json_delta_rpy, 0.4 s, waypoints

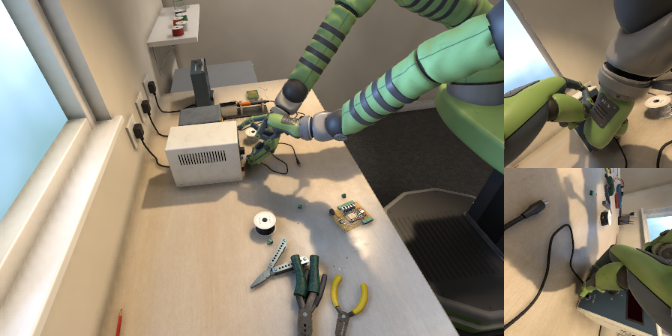R 834 -108 27, 69 -20 -70, 16 98 -12, 0, tips 18 36 147, 15 57 144, 7 36 76. L 803 -68 101, 58 -25 -78, -71 31 -63, 0, tips 35 -91 108, 32 -116 144, 6 -30 68. Camera 869 651 638, -4 -75 -66, -99 12 -7

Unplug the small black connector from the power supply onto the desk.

{"right": {"position": {"x": -14.5, "y": 0.8, "z": -0.8}, "rotation": {"roll": 0.4, "pitch": 0.6, "yaw": 0.4}, "thumb": {"thumb_x": -0.4, "thumb_y": 7.7, "thumb_z": -2.0}, "index": {"index_x": 2.5, "index_y": -16.5, "index_z": -7.6}, "middle": {"middle_x": 0.0, "middle_y": 0.0, "middle_z": -4.7}}, "left": {"position": {"x": 4.8, "y": 1.6, "z": -0.5}, "rotation": {"roll": 0.6, "pitch": 1.0, "yaw": 0.3}, "thumb": {"thumb_x": 0.0, "thumb_y": 0.0, "thumb_z": 0.4}, "index": {"index_x": -4.3, "index_y": -11.8, "index_z": -4.5}, "middle": {"middle_x": 0.0, "middle_y": 0.2, "middle_z": -0.1}}}
